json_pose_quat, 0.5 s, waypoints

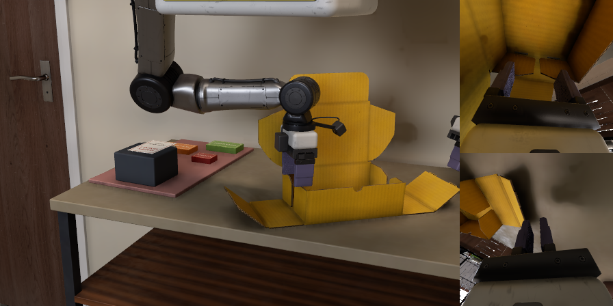R 545 -216 77, -27 26 -93, 67 -64 -37, 15. L 259 61 86, 1 1 -100, -71 -71 -1, 72. Base. Camera -752 -427 451, 80 53 -27, 55 -84 0
{"right": {"position": [0.545, -0.216, 0.077], "rotation": [0.176, -0.902, -0.388, 0.074], "gripper": 0.015}, "left": {"position": [0.259, 0.061, 0.086], "rotation": [0.006, -0.924, 0.383, 0.000], "gripper": 0.072}, "base": [0.000, 0.000, 0.000]}

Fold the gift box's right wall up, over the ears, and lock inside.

{"right": {"rotation": [0.176, -0.901, -0.389, 0.074]}, "left": {"rotation": [0.004, -0.924, 0.383, 0.000]}}
